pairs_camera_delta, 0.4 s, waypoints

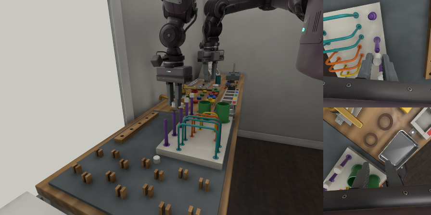R 227 -144 784, 5 94 34, 95 -15 29, 30. L 44 -17 563, 5 94 33, -75 -18 63, 19. Base. Camera 327, -5 -94 -33

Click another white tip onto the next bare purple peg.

R: position x=+0 y=+0 z=+0 rotation rx=+0.1 ry=+0.0 rz=+0.0 | L: position x=-1 y=+6 z=+0 rotation rx=+0.4 ry=+0.1 rz=-0.2 grip=-19 | base forward=+0 left=+0 turn_left=+0.0
